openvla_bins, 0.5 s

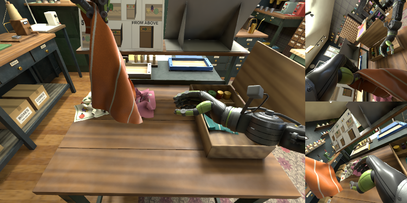R 81 12 450, -96 14 24, 9 -65 76, 40, tips 15 20 124, 21 74 125, 4 75 125, -13 75 122, -28 77 109. L -110 -179 294, 7 42 91, -89 43 -13, 0, tips 15 -39 125, 21 -52 126, 3 -48 125, -13 -47 121, -28 -49 109. Base. Head 0 40. Camera 538, 1 -76 -65

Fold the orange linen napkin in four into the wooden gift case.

122 126 122 128 118 126 106 128 128 128 128 128 128 128 128 128 128 128 128 128 128 128 123 138 123 135 165 186 0 128 128 128 128 128 128 128 128 129 128 128 128 128 128 128 128 128 128 128 128
